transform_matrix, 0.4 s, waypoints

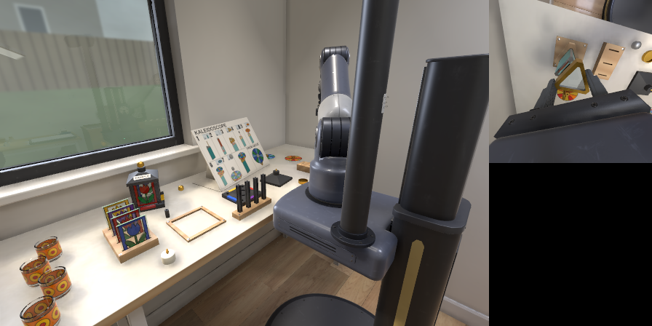R 387 -529 191, 0 0 -100, -50 87 0, 57. Base. Camera -219 605 451, 70 -63 -33, -68 -73 -5
matrix: -0.866 -0.500 0.001 0.387 -0.500 0.866 -0.001 -0.529 0.000 -0.001 -1.000 0.191; gripper: 0.057
base: 0.000 0.000 0.000

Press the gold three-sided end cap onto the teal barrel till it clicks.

matrix: -0.866 -0.501 0.001 0.387 -0.501 0.866 -0.001 -0.534 0.000 -0.001 -1.000 0.188; gripper: 0.047
